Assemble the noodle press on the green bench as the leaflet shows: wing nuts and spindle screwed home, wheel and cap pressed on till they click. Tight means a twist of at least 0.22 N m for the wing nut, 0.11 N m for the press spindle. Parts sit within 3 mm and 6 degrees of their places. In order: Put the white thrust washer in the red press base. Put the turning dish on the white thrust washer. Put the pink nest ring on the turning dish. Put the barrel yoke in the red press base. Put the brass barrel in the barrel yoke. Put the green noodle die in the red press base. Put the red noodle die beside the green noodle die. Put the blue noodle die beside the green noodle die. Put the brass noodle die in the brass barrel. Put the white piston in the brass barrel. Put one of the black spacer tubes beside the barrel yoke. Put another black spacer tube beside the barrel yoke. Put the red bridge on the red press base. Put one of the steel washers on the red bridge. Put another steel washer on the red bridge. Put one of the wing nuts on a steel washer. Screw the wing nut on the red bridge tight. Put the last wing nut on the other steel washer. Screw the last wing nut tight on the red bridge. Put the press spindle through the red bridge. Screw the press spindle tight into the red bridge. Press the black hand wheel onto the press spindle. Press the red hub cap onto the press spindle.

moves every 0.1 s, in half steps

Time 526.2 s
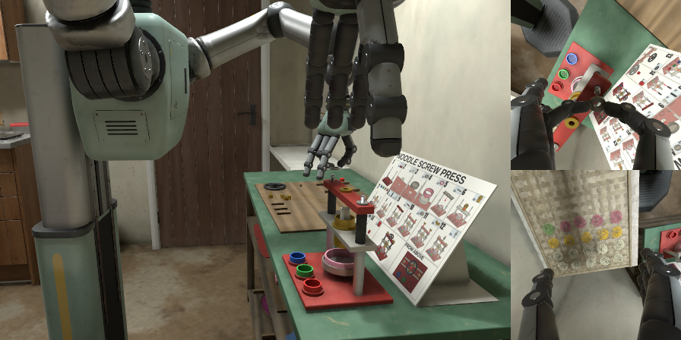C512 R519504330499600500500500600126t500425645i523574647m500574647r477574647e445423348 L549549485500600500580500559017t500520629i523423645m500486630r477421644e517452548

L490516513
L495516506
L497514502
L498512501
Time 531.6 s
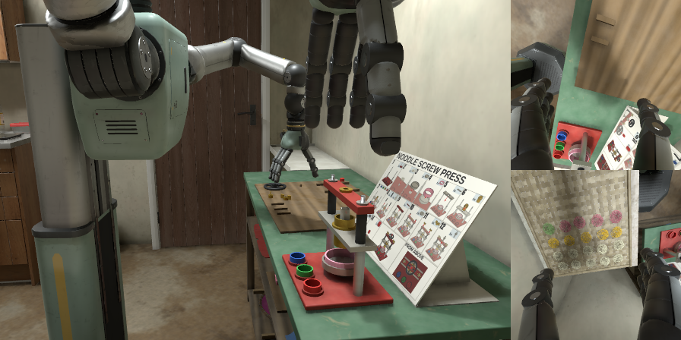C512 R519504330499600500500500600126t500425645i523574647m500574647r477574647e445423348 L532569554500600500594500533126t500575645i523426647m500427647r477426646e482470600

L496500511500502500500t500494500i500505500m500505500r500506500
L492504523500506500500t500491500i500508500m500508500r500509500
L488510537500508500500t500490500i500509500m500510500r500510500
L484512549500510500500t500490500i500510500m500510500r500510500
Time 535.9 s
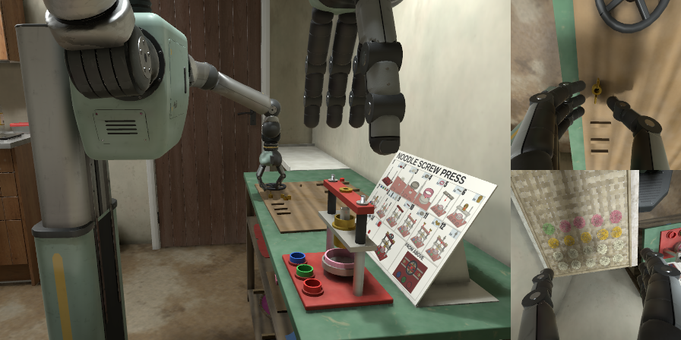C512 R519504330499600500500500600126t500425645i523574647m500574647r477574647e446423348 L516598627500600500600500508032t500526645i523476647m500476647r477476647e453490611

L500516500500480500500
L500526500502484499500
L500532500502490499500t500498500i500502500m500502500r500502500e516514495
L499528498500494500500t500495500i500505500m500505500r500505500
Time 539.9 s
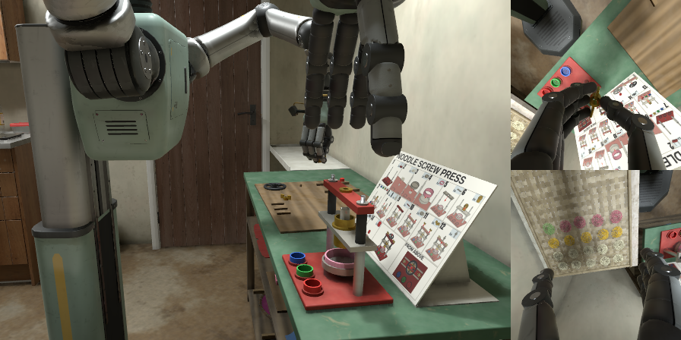C512 R519504330499600500500500600126t500425645i523574647m500574647r477574647e445423348 L543543501500600501565499576013t500515644i523492645m500484647r477487646e508449565

L519492408497488500500e534482412
L516500425499494498500
L512504446
L508506464
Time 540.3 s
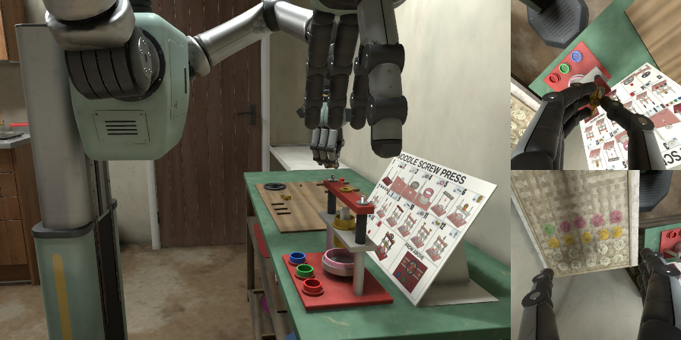C512 R519504329499600500500500600126t500425645i523574647m500574647r477574647e445423348 L547544485500600501562500578013t500515644i523492645m500484647r477487646e514447549

L503504480
L500502493
hold
L498498501
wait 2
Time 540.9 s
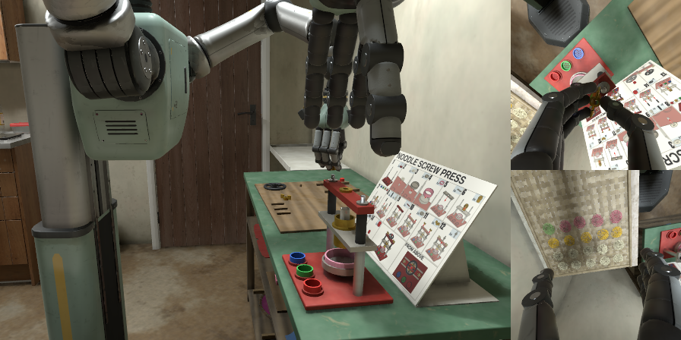C512 R519504330499600500500500600126t500425645i523574647m500574647r477574647e445423348 L547544483500600500562500578013t500515644i523492645m500484647r477487646e515447546

hold
L496498505
hold
hold
L498500504
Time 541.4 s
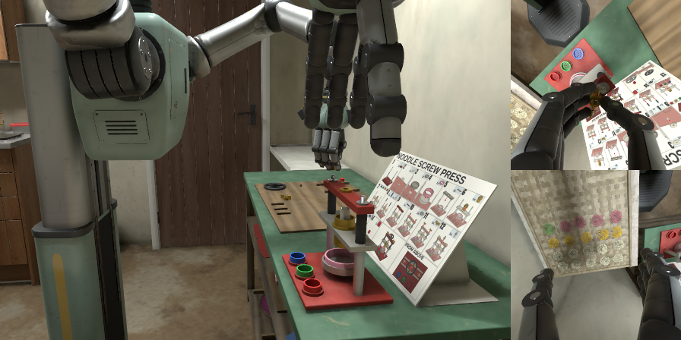C512 R519504330499600500500500600126t500425645i523574647m500574647r477574647e445423348 L547544484500600500562500578013t500515644i523492645m500484647r477487646e515447547

hold
hold
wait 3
L500504507502500499500
L501510512t500492498m500512495
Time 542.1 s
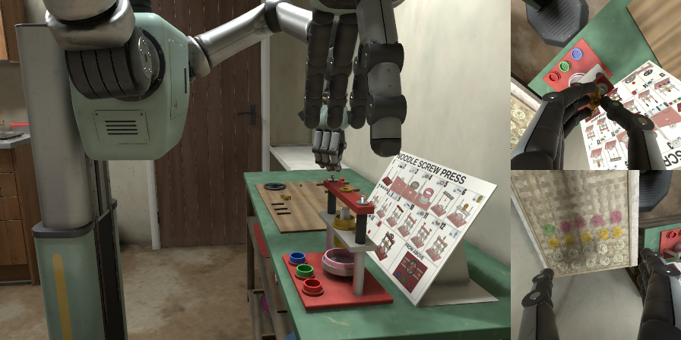C512 R519504330499600500500500600126t500425645i523574647m500574647r477574647e445423348 L548545484501600501562499578013t500515644i523492645m500484647r477487646e515448547

L501512514503500498500
L500512513
L499510508502500499500t500490497i500501500r500505499
L498510504
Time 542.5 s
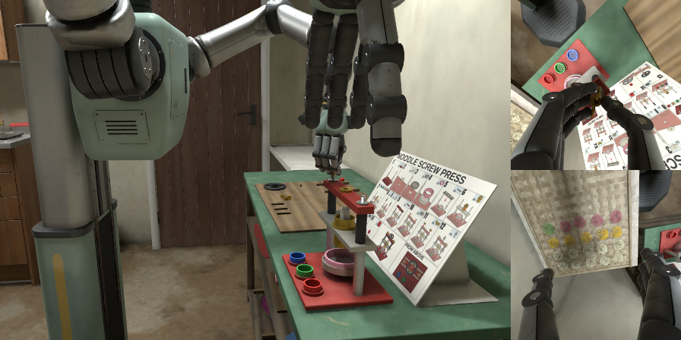C512 R519504330499600500500500600126t500425645i523574647m500574647r477574647e445423348 L548548486502600503562497578014t500516645i523492645m500485646r477487646e516449547

L500506503t500489496m500512496
L501502504
L502502506
L500504507497500502500
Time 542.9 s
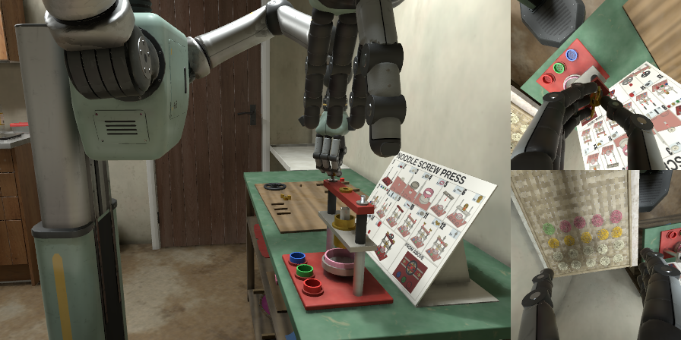C512 R519504330499600500500500600126t500425645i523574647m500574647r477574647e445423348 L549549487501600502562497578013t500515645i523493644m500484647r477487646e516449547

L499504506490500507500
L500504503487500510500
L500502503490500507500
hold
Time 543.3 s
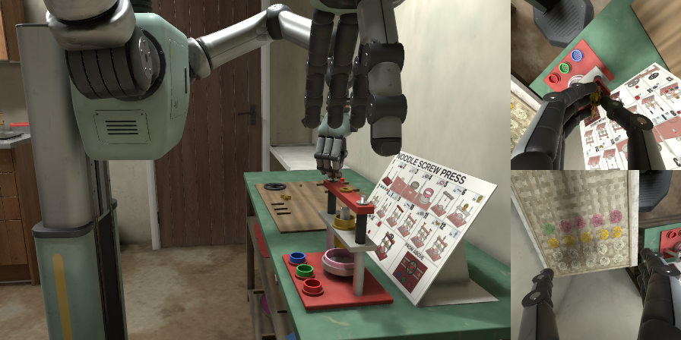C512 R519504330499600500500500600126t500425645i523574647m500574647r477574647e445423348 L549550487496600495562506578014t500515645i523493645m500484647r477487646e516452551

L496498501
hold
hold
hold
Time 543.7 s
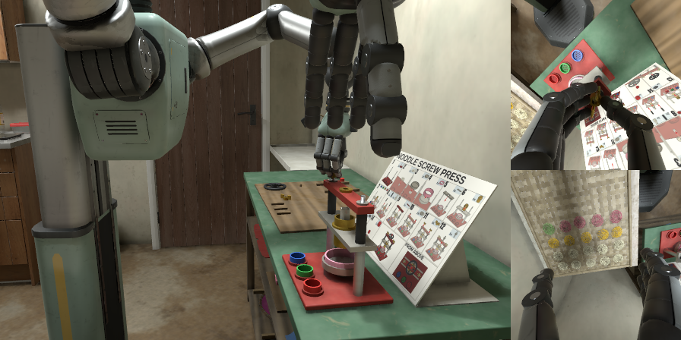C512 R519504330499600500500500600126t500425645i523574647m500574647r477574647e445423348 L549550487496600496562506578013t500515645i523493645m500484647r477487646e516452551

L497504502
L497508502500502500500
L498506501502518499500
L498502501503534498500
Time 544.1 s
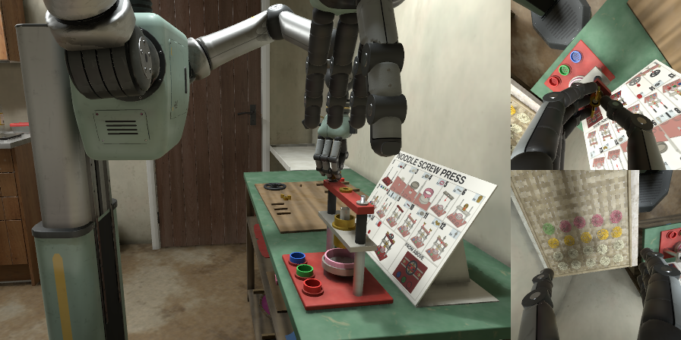C512 R519504330499600500500500600126t500425645i523574647m500574647r477574647e445423348 L549551487496600497569505572013t500515645i523493645m500484647r477488646e517452551

L498500501502540496500e498486481
L498502501502540496500t500492497m500509497r500503499
L498502501502542496500t500497499m500503499r500501500
L498500501500542497500t500501500m500499500r500499500
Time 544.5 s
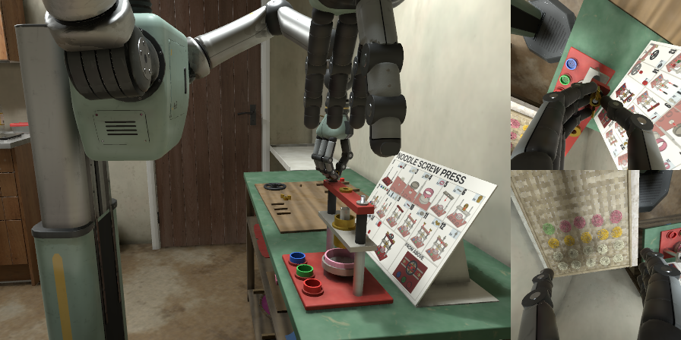C512 R519504330499600500500500600126t500425645i523574647m500574647r477574647e445423348 L549551487498600499588502548015t500516645i523493645m500484647r477488646e516449548

L498500501500542497500i500499500
L498502501502540496500t500501500i500498500m500499500r500499500
L498500501500524497500t500501500r500498500
L498498501500508500500t500503500i500497500m500497500r500496500
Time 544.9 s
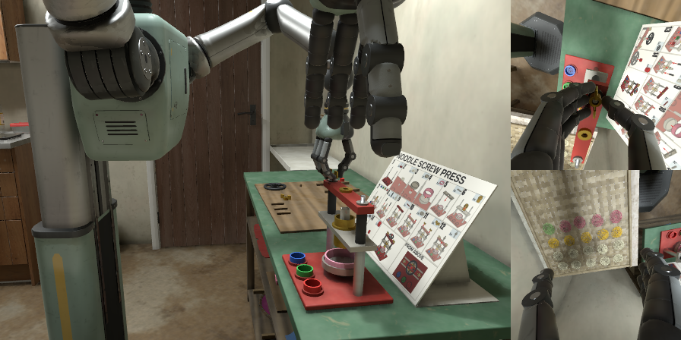C512 R519504330499600500500500600126t500425645i523574647m500574647r477574647e445423348 L549551487500600500596500527018t500518645i523490645m500482647r477486646e515448547

Lt500507499i500490500m500494499r500493500
Lt500510500i500484501m500491500r500490501
Lt500511500i500484502m500490500r500488501
Li500489501r500491500
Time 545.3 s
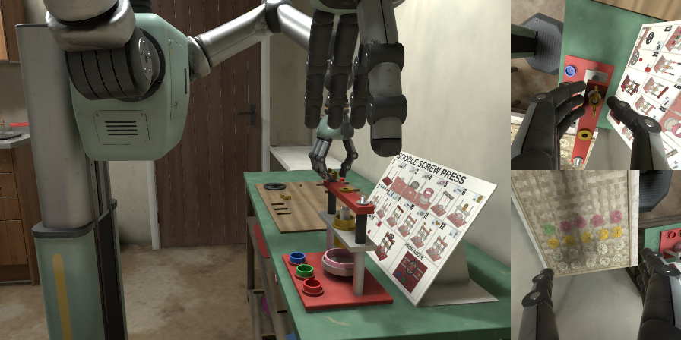C512 R519504330499600500500500600126t500425645i523574647m500574647r477574647e445423348 L549551487500600500596500527034t500526645i523477646m500474647r477477647e516448546

Lm500497500
hold
hold
Lr500499500
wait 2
L489496488
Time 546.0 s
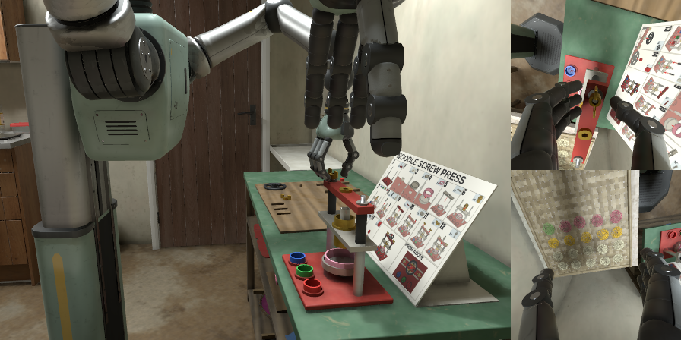C512 R519504330499600500500500600126t500425645i523574647m500574647r477574647e445423348 L549551487500600500596500527042t500531645i523471646m500471647r477471646e516448547

L480494473499500498500
L473496468e504492475
L471498472
L465498484
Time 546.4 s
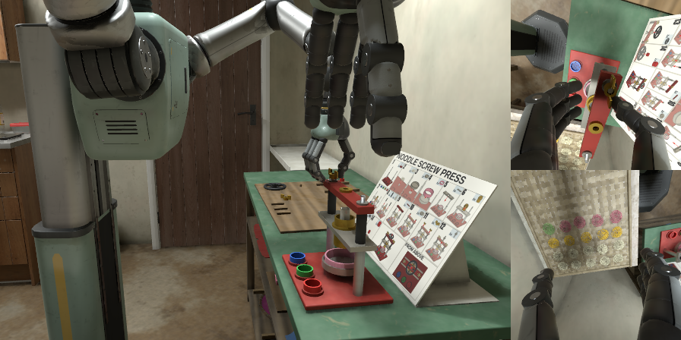C512 R519504330499600500500500600126t500425645i523574647m500574647r477574647e445423348 L544550480500600500596500527043t500532645i523471646m500471647r477471646e516446543

L458500497
L461500514
L466498528t500497499
L480498540t500496499
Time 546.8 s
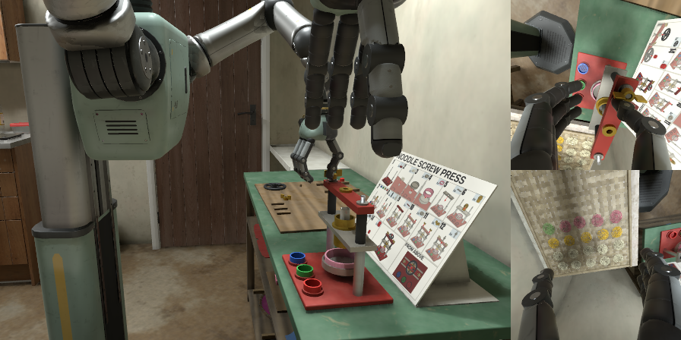C512 R519504329499600500500500600126t500425645i523574647m500574647r477574647e445423348 L537551482500600500597500526044t500532645i523471646m500471647r477471646e515446547

L496498545
L514500542
L530500533
L538500517
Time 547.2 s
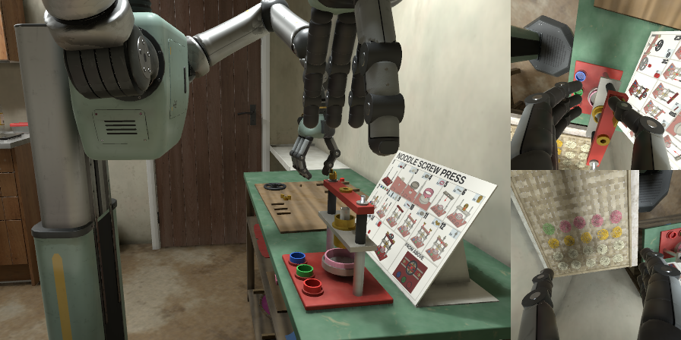C512 R518504330499600500500500600126t500425645i523574647m500574647r477574647e445423348 L539551490500600500596500526039t500527644i523471646m500471647r477471646e513447552

L539500498t500503500
L534500482
L523500470t500504501
L505498464t500504501e510498460
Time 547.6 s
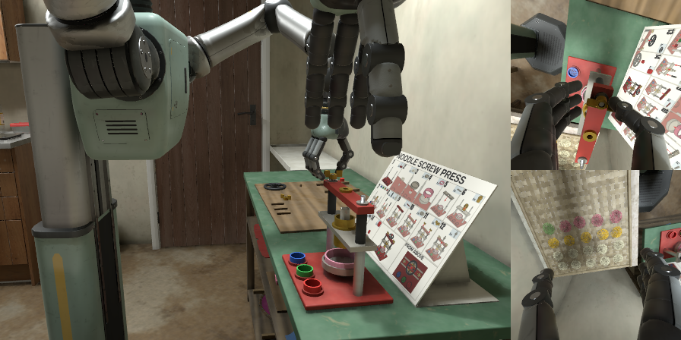C512 R519504330499600500499500600126t500425645i523574647m500574647r477574647e445423348 L547551487500600500596500527041t500529644i523471646m500471647r477471646e515448548

L491498462
L477498470
L466500481
L459500496
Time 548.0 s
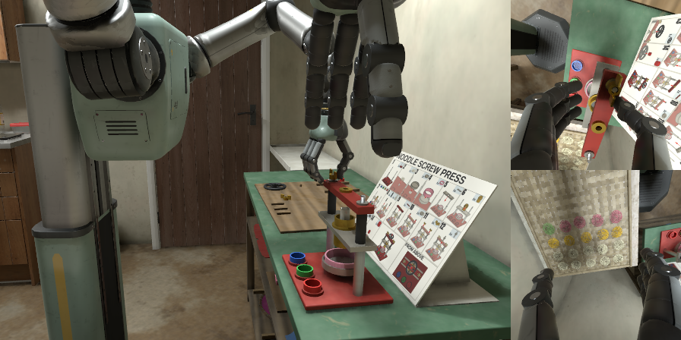C512 R519504330499600500500500600126t500425645i523574647m500574647r477574647e445423348 L544551480500600500596500527045t500534645i523471646m500471647r477471646e516447543

L458500511
L465500526t500496500
L477500540
L495500546t500496499
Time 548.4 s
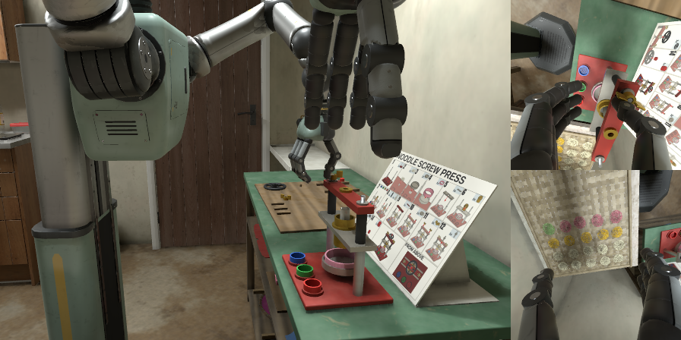C512 R519504329499600501500499600126t500425645i523574647m500574647r477574647e445423348 L536551483500600499597500526044t500532645i523471646m500471647r477471646e514447548

L511500544
L526500535t500499500
L538500521e500498497
L540500503t500502501
